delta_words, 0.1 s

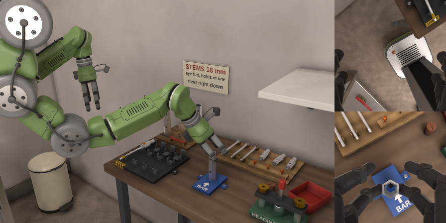R 141 486 841, 51 84 17, 32 0 -95, 40, tips 18 -28 147, 18 28 147, -18 17 146, -18 -17 146. L -313 388 1097, 9 99 -5, 23 -7 -97, 126, tips 18 74 147, 18 -74 147, -18 -74 147, -18 74 147. Base. Camera 603, -1 37 93, 100 4 0

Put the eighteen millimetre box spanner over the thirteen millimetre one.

R right 0 tipaway 0 open 6t500497500i500503500m500507499r500493499 L right 0
